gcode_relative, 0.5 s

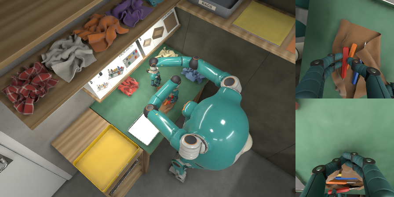R 523 -163 37, -21 6 -98, -1 -100 -6, 0, tips 0 -4 143, 12 3 144, -12 8 146. L 352 -116 47, 0 8 -100, 97 23 2, 9, tips 0 13 146, 12 -13 147, -12 -13 147. Base. Camera 11 637 1422, 30 -41 -86, -79 -61 1

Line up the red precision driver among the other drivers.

T2 G91 G1 X12.1 Y-3.3 Z-0.1 A-0.1 B0.2 C-4.1 S0.0
